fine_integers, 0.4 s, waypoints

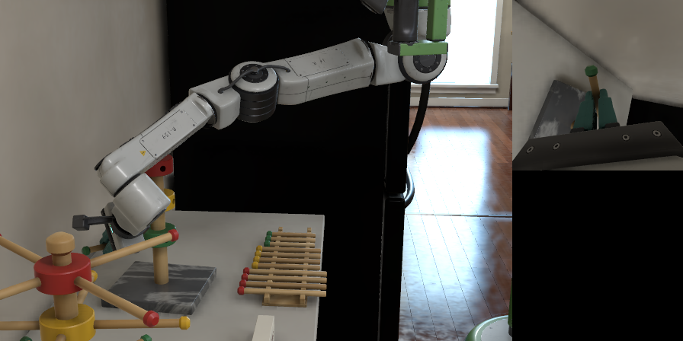R 990 63 131, 26 -74 -61, 21 -58 79, 11. Base. Camera 1017 1441 671, -22 -93 -28, -97 23 -1
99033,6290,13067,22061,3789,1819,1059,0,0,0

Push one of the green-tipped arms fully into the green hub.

98628,6100,12943,22067,3786,1816,0,-14,3,2
